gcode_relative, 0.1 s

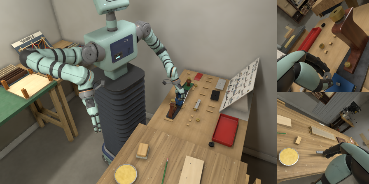R 396 -466 420, 0 1 -100, 87 -50 0, 81, tips 13 -10 103, 18 89 104, 3 90 105. L 368 234 70, 0 -1 -100, -99 10 -1, 14, tips 13 -25 104, 21 -51 106, 5 -52 106. Base. Camera 972 -768 1081, -55 54 -63, 72 69 -5

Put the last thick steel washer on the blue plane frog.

T2 G91 G1 X-1.7 Y0.9 Z-3.0 A0.0 B0.0 C0.0 S0.0
